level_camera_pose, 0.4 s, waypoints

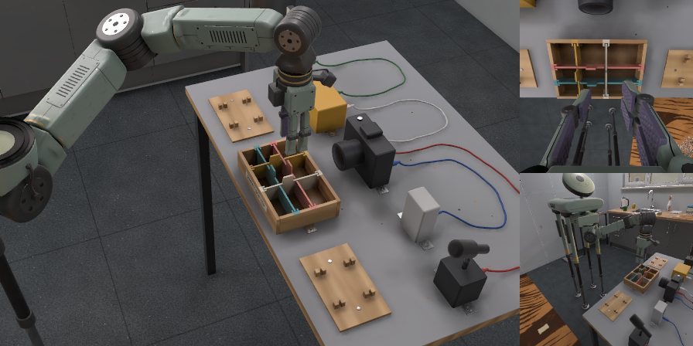R 76 851 966, 0 100 -1, 38 -1 -92, 44. Camera 1029, 1 70 71, 100 -2 0
R519713491500600499538499408044

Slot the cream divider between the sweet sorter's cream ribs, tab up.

R519709491500600500538500408060
